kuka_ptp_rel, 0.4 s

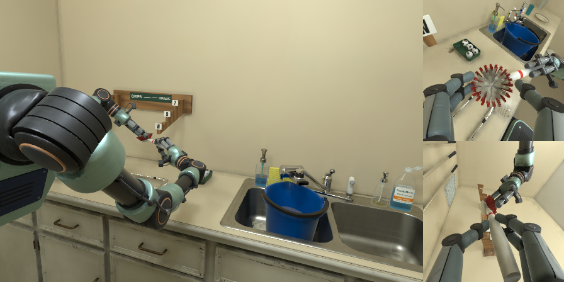R joints 40 -1 54 104 -65 -106, 711 -23 257, 39 88 26, -31 -14 94, 6, tips 0 -14 145, 12 10 146, -12 8 146. L joints 63 0 54 43 -88 53, 752 78 279, 35 -68 -64, -78 -60 20, 70, tips 0 46 145, 12 -41 147, -12 -41 147. Torso joints 795. Base. Camera -201 -551 510, 93 30 -21, 32 -95 6

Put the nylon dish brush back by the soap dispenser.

R: PTP_REL {A1 0.02, A2 0.03, A3 -0.06, A4 0.05, A5 -0.02, A6 -0.03}
R: GRIP(0.0)
L: PTP_REL {A1 0.04, A2 -0.30, A3 -0.58, A4 -0.24, A5 0.51, A6 -0.24}
L: GRIP(56.3)
L: SET_thumb({thumb_x 0.0, thumb_y -5.9, thumb_z 0.0})
L: SET_index({index_x 0.0, index_y 5.5, index_z 0.0})
L: SET_middle({middle_x 0.0, middle_y 5.6, middle_z 0.0})
